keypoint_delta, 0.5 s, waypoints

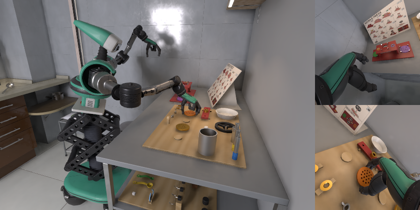R 199 421 1007, 0 100 0, 100 0 -5, 65, tips 15 8 124, 24 88 125, 6 88 125, -10 40 61, -21 39 55. L -35 118 1489, 6 100 1, -98 6 -20, 79, tips 15 0 124, 23 -94 125, 6 -94 125, -10 -40 66, -22 -39 59. Base. Camera 447, 0 35 94, 100 0 0

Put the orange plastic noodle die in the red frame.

R499459515515499501485499500t501514499i499492500m500492499r500501497l500501497 L500500500496500499505500501i500500500m500500500r500500500l500500500 B500500500
